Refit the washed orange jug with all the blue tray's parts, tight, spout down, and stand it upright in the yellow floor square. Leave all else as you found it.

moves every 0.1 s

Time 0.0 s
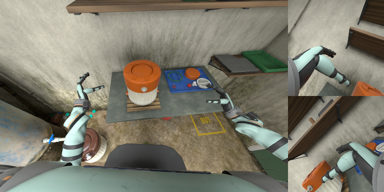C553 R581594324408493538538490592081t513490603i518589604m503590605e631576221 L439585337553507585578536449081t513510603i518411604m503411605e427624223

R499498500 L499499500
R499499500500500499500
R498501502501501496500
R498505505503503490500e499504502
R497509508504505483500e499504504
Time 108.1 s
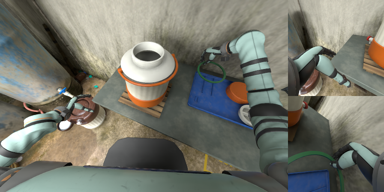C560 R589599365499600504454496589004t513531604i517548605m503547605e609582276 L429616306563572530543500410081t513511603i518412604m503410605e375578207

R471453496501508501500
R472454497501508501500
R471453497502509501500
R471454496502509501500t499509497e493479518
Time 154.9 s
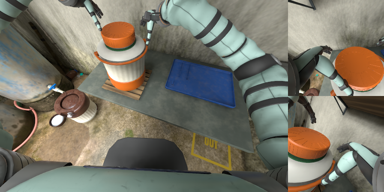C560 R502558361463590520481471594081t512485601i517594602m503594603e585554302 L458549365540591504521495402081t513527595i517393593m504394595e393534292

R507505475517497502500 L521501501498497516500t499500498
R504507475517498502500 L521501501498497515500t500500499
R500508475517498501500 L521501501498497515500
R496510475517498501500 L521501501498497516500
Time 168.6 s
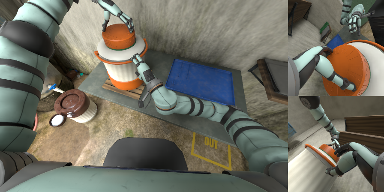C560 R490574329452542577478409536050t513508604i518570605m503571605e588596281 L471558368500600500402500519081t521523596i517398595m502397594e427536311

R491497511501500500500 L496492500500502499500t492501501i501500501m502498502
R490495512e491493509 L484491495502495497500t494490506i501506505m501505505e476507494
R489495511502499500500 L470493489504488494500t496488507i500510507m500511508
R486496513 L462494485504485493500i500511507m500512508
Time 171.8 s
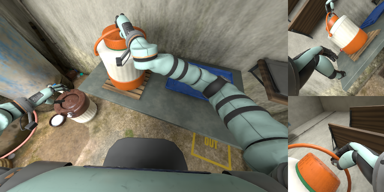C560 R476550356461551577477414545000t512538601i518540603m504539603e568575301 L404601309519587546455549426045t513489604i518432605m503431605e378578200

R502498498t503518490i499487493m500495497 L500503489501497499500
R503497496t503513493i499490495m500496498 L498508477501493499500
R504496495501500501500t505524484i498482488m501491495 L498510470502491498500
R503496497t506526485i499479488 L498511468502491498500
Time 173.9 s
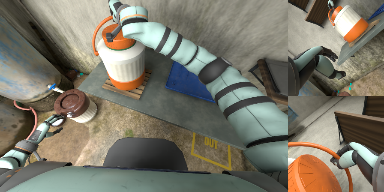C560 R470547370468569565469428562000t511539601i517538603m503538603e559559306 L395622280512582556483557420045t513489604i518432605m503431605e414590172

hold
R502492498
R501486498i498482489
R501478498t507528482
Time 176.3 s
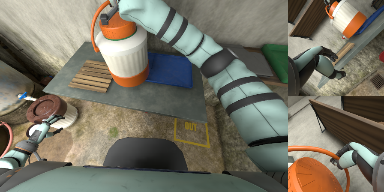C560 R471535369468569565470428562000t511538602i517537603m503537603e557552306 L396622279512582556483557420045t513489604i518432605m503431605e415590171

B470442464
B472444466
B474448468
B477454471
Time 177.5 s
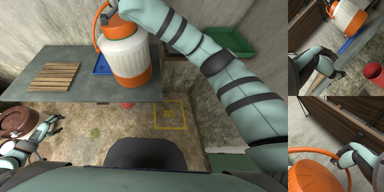C560 R470536370468570564469428562000t511538602i517537604m503537603e557552306 L396623280512582556483557420045t513489604i518432605m503431605e415590171

hold
hold
hold
R502495497499500499500
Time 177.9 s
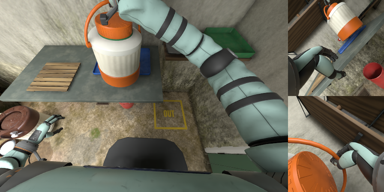C560 R470535369468569565470428562000t511538602i517537604m503537603e557552306 L396622280512582556483557420045t513489604i518432605m503431605e415590171

hold
Ri498484490
R503494495
R507494492
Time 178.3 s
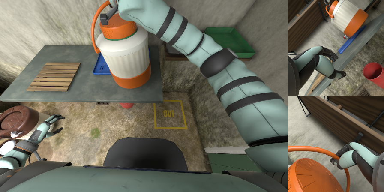C560 R470535369468570564469428563000t511538602i517537603m503537603e557552306 L396622280512582556483557420045t513489604i518432605m503431605e415590171

R511494488
R516495483499499499500
R521495479498498499500t508530480
R527494475498498499500
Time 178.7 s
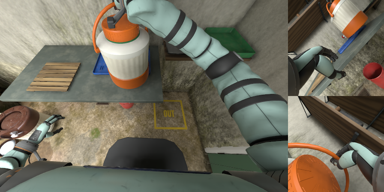C560 R477535364468570563468429563000t511538602i517537603m503537603e564554306 L396622280512582556483557420045t513489604i518432605m503431605e415590171

R532494471498498499500
R538494467498498499500e536505494
R543495465498498499500e541503491
R545495466497497498500e543501488
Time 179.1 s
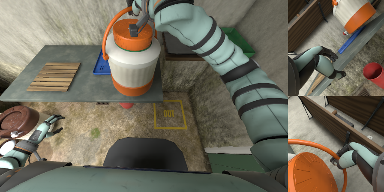C560 R490535353466571562466430562000t511538602i517537603m503537603e579558303 L396622280512582556483557420045t513489604i518432605m503431605e415590171

R545495468497497498500i498485491e544499485
R546495470497498498500t506528482i498481488e546497482
R546495474497498498500e547496478
R547494478497497498500i498482488e548495472
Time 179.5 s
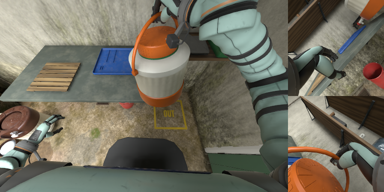C560 R511535339465574558461432563000t511538602i517536603m503537603e598559295 L395622280512582556483557420045t513489604i518432605m503431605e414590172

R549494482497497498500e550495465
R551495486497498498500e548496460
R552495489497498498500i498483489e545496455
R553495491497497499500e540496451
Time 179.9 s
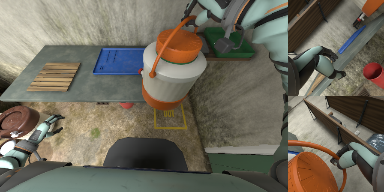C560 R533535333464576555457435563000t511538602i517536603m503537603e618558278 L395622280512582556483557420045t513489604i518432605m503431605e414590172

R554495494497497499500e533496451
R555494496497497498500
R555494497497498498500
R555494497498498498500
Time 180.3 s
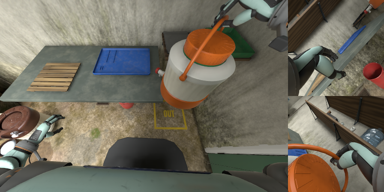C560 R557536332463578550454438563000t511538602i517536603m503537603e630558257 L395622280512582556483557420045t513489604i518432605m503431605e413591172

R554495498498497499500e507512476
R550498498497497499500e503515484
R545503498497498498500e502513486
R538509498498499498500e501513487
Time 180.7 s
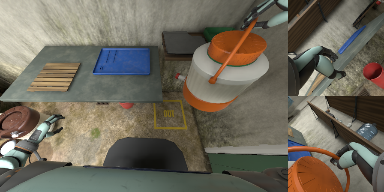C560 R577537332462579547451439562000t511538602i517536603m503537603e631565249 L395622280512582556483557420045t513489604i518432605m503431605e413591172

R531516498498499499500e499517489
R524523498498499499500e498519488
R518529498e496522488
R511537498499499499500e492528488
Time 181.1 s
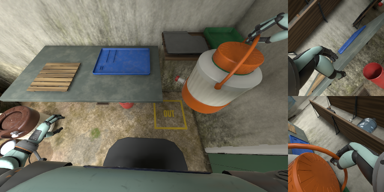C560 R591550332462580546449440562000t511538602i517536603m503537603e629575244 L395622280512582556483557420045t513489604i518432605m503431605e413590172

R505542498e489530487
R502545498e487530486
R500547497e485530486
R498548497e483530486
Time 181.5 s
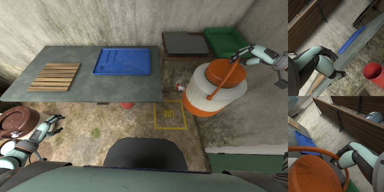C560 R593573332461580546449440562000t511538602i517536603m503537603e622590239 L395622280512582556483557420045t513489604i518432605m503431605e413591172

R498548497e482527488
R498547498e481525489
R499547499e480523491
R498547499499501498500e479521492
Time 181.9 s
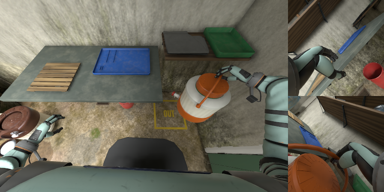C560 R592597333461580545449440562000t511538602i517536603m503537603e612603234 L395622280512582556483557420045t513489604i518432605m503431605e413590172

R498547500499502498500e479519493
R498546502499504499500t507528483e478518495
R498546504498506499500e477517497
R498546506498507498500e475516500
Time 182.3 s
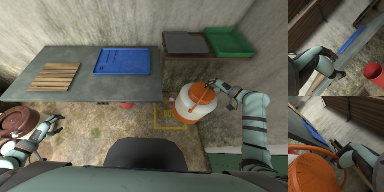C560 R592620334464581547452441565000t511538602i517536603m503537603e601612232 L395622280512582556483557420045t513489604i518432605m503431605e413590172

R498545507499508498500e475514502
R497540507499509498500e476512502
R497533507498510498500e479510503
R497526506498509498500e482507504
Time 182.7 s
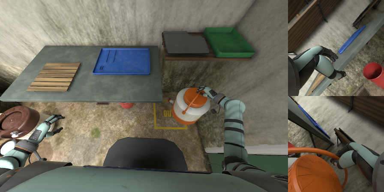C560 R591641338472582550460443572000t511538602i517536603m503537603e590618233 L395622280512582556483557420045t513489604i518432605m503431605e413590172

R497519505499507498500e486505504
R498512504499506499500e490503504
R500506502499504499500e494502503
R500500500e498501502
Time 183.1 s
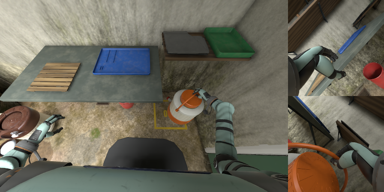C560 R590650341476583551466444575000t511538602i517536603m503537603e584620235 L395622280512582556483557420045t513489604i518432605m503431605e413590172

Re501500500
hold
R500493498
R500494498
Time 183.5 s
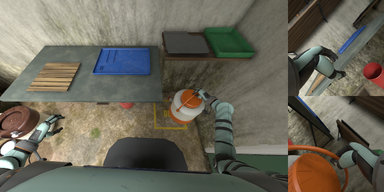C560 R591651341477583551466444576000t511538602i517536603m503537603e584620235 L395622280512582556483557420045t513489604i518432605m503431605e413590172

R500498498e506502497 L499503499e501504501
R500503498499501500500e510506496 L499508499e503509502
R500509498e511512495 L499513499e504514502
R500513498e511517496 L499517499500500500500e505518503
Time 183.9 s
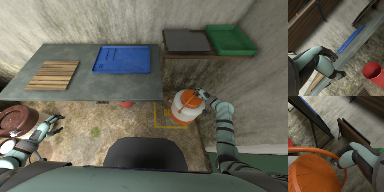C561 R591651339477583551467445576000t511539602i517536603m503537603e586619233 L395622278512582556483557420045t513489604i518432605m503431605e414590171

R500518498e510520496 L499521499e506521504
R500521498e509521497 L499525498499500500500e508523505
R500519498e508521498 L499524498e508522505
R500515498e508520498 L499520498e506520504
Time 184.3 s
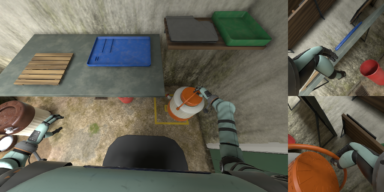C564 R590651334477583550467445576000t511538602i517536603m503537603e589619226 L395622273512583554483556419045t513489604i518432605m503431605e418590168

R500513498499500500500e508520498 L499519498e505519504
R500515497e508520498 L499519499e505519504
R500514497e509520497 L499519499e505519504
R500514498e509520498 L499519499e505519505
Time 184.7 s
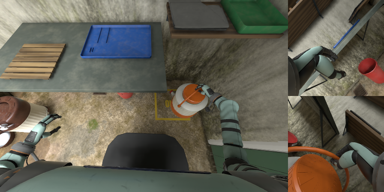C567 R590648327477584550467445577000t511538602i517536603m503537603e591615218 L394619265511583554483556419045t513489604i518432605m503431605e420585162

R500516498e508520498 L499520499e506520505
R500514498e508520498 L499519499e506519505
R500513498e508520498 L499519499e506519505
R500513499e509519498 L499518498e506519505
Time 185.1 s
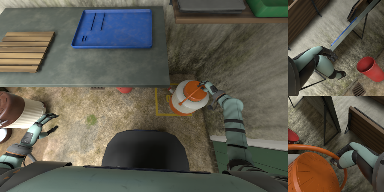C571 R590645320477584550467445577000t511538602i517536603m503537603e594611211 L394615258511583554483556419045t513489604i518432605m503431605e423581157

R500514499e509519499 L499519498e506519505
R500513498e509519498 L499519499e506520506
R500513498e509519498 L499518499e506520506
R500513498e510518498 L500518499e507520506
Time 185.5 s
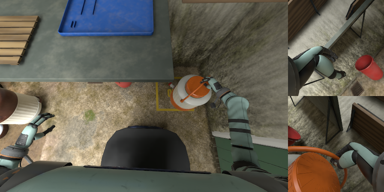C574 R589640312477584550466445577000t511538602i517536603m503537603e597607203 L394611250511583554483555419045t513489604i518432605m503431605e426575151

R500513498e510518499 L499518499e507520507
R500513498e510518499 L499518499e507521507
R500512499e511517499 L499519499e508522507
R499509499e512515499 L499517499e508521507
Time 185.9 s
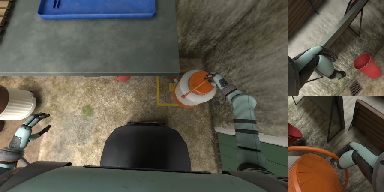C579 R589634305477584550466445577000t511538602i517536603m503537603e600601195 L394605242511583554483556419045t513489604i518432605m503431605e429570146

R499505499501500499500e514513499 L499512498501500500500e507518506
R500500499e514508499 L499507498e506514505
Re508503502 L499502499502500499500
R500493498e502499502
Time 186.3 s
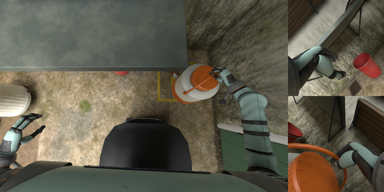C582 R588626299477583550466445576000t511538602i517536603m503537603e604595188 L393597236511582556484557419045t513489604i518432605m503431605e432565142

Re501498502
R500496498e502499503
Re503499503
R500496498500500500500e503498502
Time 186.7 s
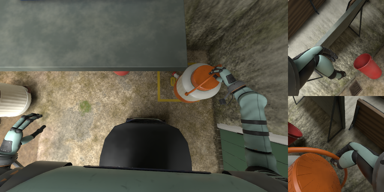C582 R588626300477583551466444576000t511538602i517536603m503537603e604595189 L393598237511582556484557420045t513489604i518432605m503431605e432566143

Re502498502
R500496498e502499503
R499502502e500503507
R498510507e496507512
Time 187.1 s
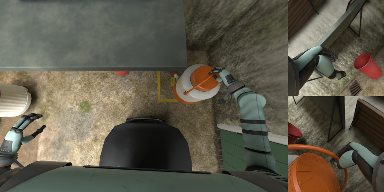C582 R588627301477583551466444575000t511538602i517536603m503537603e603596190 L393598237511582556484557420045t513489604i518432605m503431605e432566143

R498519513e491512519
R497528518e487515525
R496532519e485515528
R496531519e484514529
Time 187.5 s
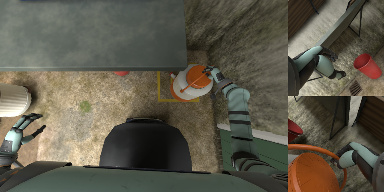C582 R587639308476583551466444575000t511538602i517536603m503537603e597603199 L393598237511582556484557420045t513489604i518432605m503431605e432566143

R496530519e484512531 L499499498500500500500
R496529519e484510532
R497527517e485508532
R498525514499500498500e487505530 L499500499
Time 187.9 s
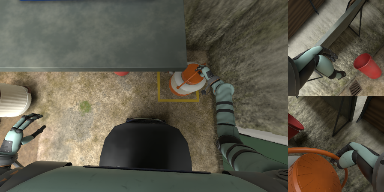C582 R585655317476582551466443575000t511539602i517536603m503537603e588608213 L393598236511582556484557419045t513489604i518432605m503431605e432566143

R498521510e490503526
R499516506e493501520
R500512502e496501515
R499509499e497501511
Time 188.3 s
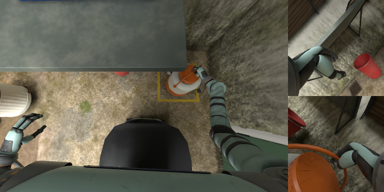C582 R584667322477583551465444575000t511538602i517536603m503537603e583609223 L393598237511582556484557419045t513489604i518432605m503431605e432566143

R500506498e499500509
R500504499i498482489e500500509
R500503499499500500500e500500506
Ri498481488m501490494e501501504
